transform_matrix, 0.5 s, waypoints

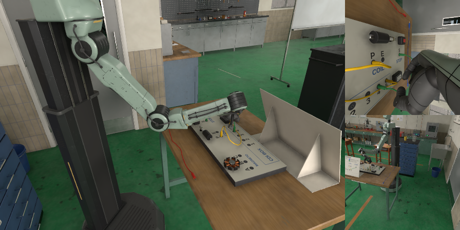R 593 351 130, 31 64 -70, -93 36 -9, 11, tips 23 35 129, 23 78 131, 7 52 90, -13 48 80. Base. Camera 758 -650 700, -40 78 -48, 90 43 -5
matrix: -0.191 -0.931 0.312 0.593 -0.679 0.355 0.642 0.351 -0.709 -0.089 -0.700 0.130; gripper: 0.011; thumb: 0.023 0.035 0.129; index: 0.023 0.078 0.131; middle: 0.007 0.052 0.090; ring: -0.013 0.048 0.080
base: 0.000 0.000 0.000

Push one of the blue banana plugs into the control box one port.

matrix: -0.363 -0.839 0.405 0.517 -0.571 0.544 0.615 0.435 -0.736 -0.008 -0.677 0.168; ring: -0.014 0.048 0.080
